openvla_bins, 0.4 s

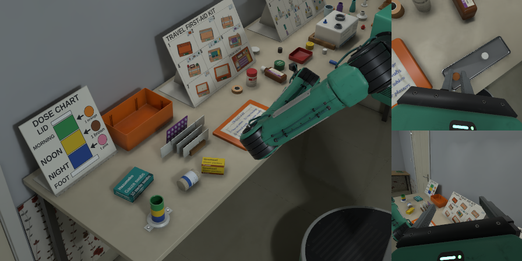R 468 -550 1912, -99 11 1, -9 -86 50, 110. L 378 -105 2102, -6 34 94, 99 -12 10, 19. Base. Camera 1319, -1 -76 -65

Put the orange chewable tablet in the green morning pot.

128 128 128 128 128 128 255 108 132 102 128 120 123 34 128 128 128
